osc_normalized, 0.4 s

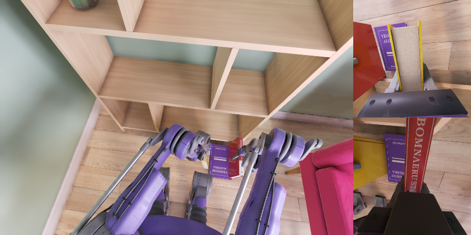R 363 -338 177, -4 12 -99, 0 -99 -12, 32. L 375 -140 156, -7 -22 -97, 0 98 -22, 32. Head 8 64. Camera 70 8 1269, 43 6 -90, 14 -99 0

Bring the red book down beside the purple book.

[-0.001, 0.111, 0.155, 0.035, -0.002, -0.003, 1.00, -0.004, 0.048, -0.027, 0.018, 0.004, 0.000, 1.00, 0.000, 0.000]
